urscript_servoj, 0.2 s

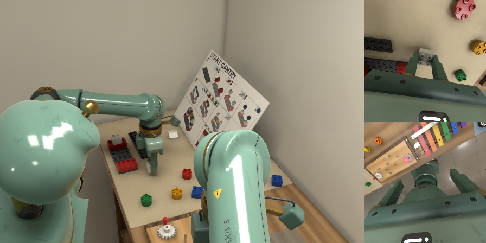R joints 138 27 -85 105 -99 126 -141, 403 -83 319, 0 0 -100, 0 -100 0, 110. L joints 116 111 -107 119 117 -105 53, 316 527 41, 1 0 -100, 19 -98 0, 30. Torso joints 215. Base. Camera 304 -441 821, 9 84 -54, 99 -10 1
servoj([2.4040, 0.4740, -1.4761, 1.8387, -1.7297, 2.1961, -2.4652]) # right
rq_move(0) # right
servoj([2.0291, 1.9322, -1.8679, 2.0762, 2.0344, -1.8338, 0.9309]) # left
rq_move(185) # left
set_torso([0.215])
set_base([0.000, 0.000, 0.0000])

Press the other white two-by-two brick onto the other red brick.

servoj([2.4024, 0.4742, -1.4754, 1.8410, -1.7298, 2.1949, -2.4626]) # right
servoj([2.0241, 2.0557, -1.7341, 2.1239, 2.1612, -2.0015, 0.9657]) # left
rq_move(208) # left
